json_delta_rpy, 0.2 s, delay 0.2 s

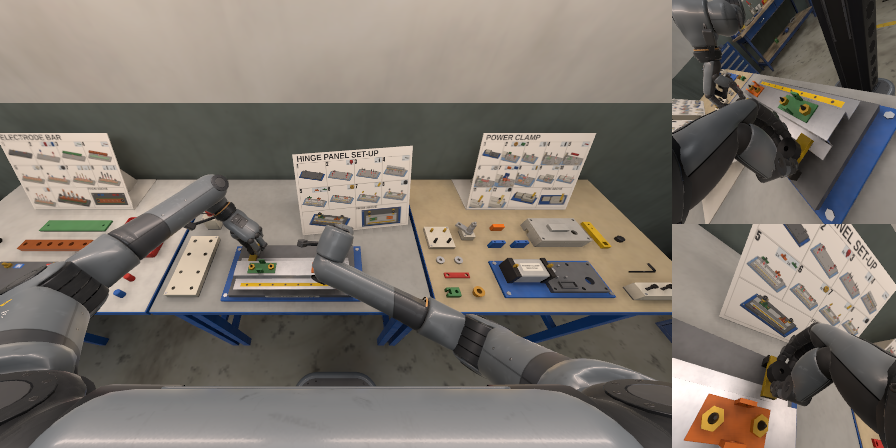R 517 -5 83, 0 1 -100, 97 -23 -1, 27, tips 17 24 123, 26 70 125, 6 66 124, -14 43 56. L 519 275 83, 1 -1 -100, 41 91 -1, 27, tips 17 -22 123, 25 -68 124, 6 -65 125, -14 -43 56. Base. Head 0 52. Camera 125 0 716, 62 0 -79, 0 -100 0

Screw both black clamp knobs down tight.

{"right": {"position": {"x": -1.4, "y": 1.1, "z": 0.8}, "rotation": {"roll": 0.0, "pitch": 0.1, "yaw": -12.2}, "grip": 0.13, "thumb": {"thumb_x": 0.1, "thumb_y": 1.1, "thumb_z": -0.9}, "middle": {"middle_x": 0.0, "middle_y": 0.9, "middle_z": 1.0}}, "left": {"position": {"x": -0.3, "y": 0.6, "z": 0.9}, "rotation": {"roll": 0.0, "pitch": -0.3, "yaw": -12.3}, "grip": 0.13}}
